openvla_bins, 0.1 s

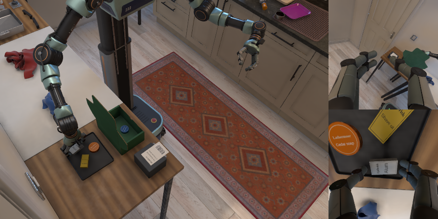R -445 188 1402, -13 54 83, -66 58 -48, 74, tips 0 -46 145, 12 45 147, -12 44 146. L 395 -217 1368, -41 83 -38, -84 -51 -20, 28, tips 0 23 145, 12 -22 147, -12 -22 147. Base. Camera 1281, 5 -60 -80

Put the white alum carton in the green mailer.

128 128 128 128 128 128 150 128 128 128 128 128 128 128 128 128 128 128 128 128 128 128 56 128 128 128 128 128 128 128 128 128 128 128 128
